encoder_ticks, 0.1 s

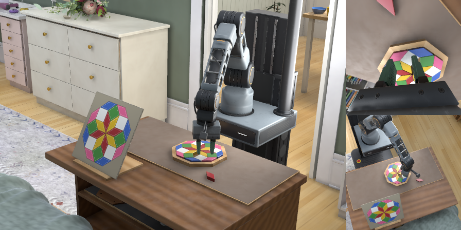R joints -21 31 106 1 42 -24, 477 180 66, 1 0 -100, 70 -72 1, 37. Torso joints 440. Camera 1816 1235 861, -69 -63 -36, -68 74 1
1806,2396,3259,2060,2530,1780,37,440

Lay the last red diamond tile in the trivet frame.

1776,2468,3130,2057,2586,1819,37,440
